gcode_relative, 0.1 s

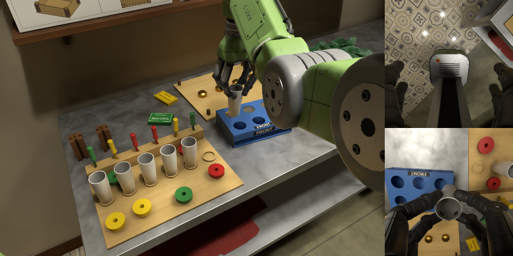R 330 -590 181, 0 0 -100, 69 72 0, 14, tips 19 -15 145, 18 15 145, -18 15 145, -18 -16 145. L 388 14 218, 0 0 -100, 0 -100 0, 126, tips 18 74 147, 18 -74 147, -18 -74 147, -18 74 147. Base. Camera 178 0 554, 34 -70 -63, -92 -39 -6

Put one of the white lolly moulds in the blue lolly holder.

T1 G91 G1 X-9.3 Y-20.8 Z-0.2 A0.3 B-0.2 C-0.6 S0.0
